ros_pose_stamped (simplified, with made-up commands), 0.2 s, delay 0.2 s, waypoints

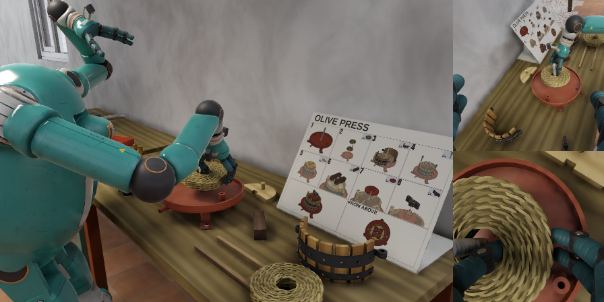R 489 -4 919, 12 41 -90, 85 -52 -13, 47, tips 0 -33 145, 12 30 147, -12 32 147. L 206 266 1300, 77 -40 -50, -57 -78 -25, 126, tips 0 75 145, 12 -74 147, -12 -74 147. Base. Camera 344 -1095 1338, 15 94 -30, 99 -17 -3
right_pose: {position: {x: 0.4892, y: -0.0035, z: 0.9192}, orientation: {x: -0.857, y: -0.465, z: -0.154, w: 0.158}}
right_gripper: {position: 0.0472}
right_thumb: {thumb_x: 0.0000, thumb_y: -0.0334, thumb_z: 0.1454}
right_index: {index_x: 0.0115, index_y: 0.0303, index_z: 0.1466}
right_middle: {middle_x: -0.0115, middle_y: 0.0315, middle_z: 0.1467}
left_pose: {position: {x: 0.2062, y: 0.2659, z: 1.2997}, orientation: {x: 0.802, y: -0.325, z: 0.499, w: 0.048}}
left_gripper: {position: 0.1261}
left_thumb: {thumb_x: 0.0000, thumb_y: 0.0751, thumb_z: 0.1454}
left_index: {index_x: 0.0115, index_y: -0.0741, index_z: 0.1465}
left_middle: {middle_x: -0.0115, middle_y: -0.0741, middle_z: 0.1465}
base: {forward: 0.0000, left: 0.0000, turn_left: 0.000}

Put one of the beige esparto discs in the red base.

right_pose: {position: {x: 0.4935, y: -0.0022, z: 0.8832}, orientation: {x: -0.860, y: -0.460, z: -0.155, w: 0.155}}
right_gripper: {position: 0.0325}
right_thumb: {thumb_x: 0.0000, thumb_y: -0.0235, thumb_z: 0.1435}
right_index: {index_x: 0.0115, index_y: 0.0251, index_z: 0.1456}
right_middle: {middle_x: -0.0115, middle_y: 0.0251, middle_z: 0.1456}
left_pose: {position: {x: 0.2062, y: 0.2651, z: 1.2993}, orientation: {x: 0.801, y: -0.327, z: 0.499, w: 0.050}}
base: {forward: 0.0002, left: 0.0005, turn_left: 0.000}
